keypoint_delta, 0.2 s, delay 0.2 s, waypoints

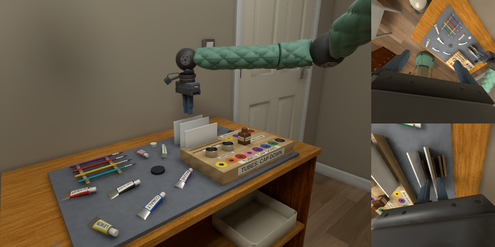R 2 257 966, 0 100 0, -59 0 81, 17. L -305 -221 534, 0 100 0, 45 0 89, 110. Camera 403, -1 31 95, 100 3 0

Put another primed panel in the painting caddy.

R500539500498499502504500495 L500500500500500500500500500
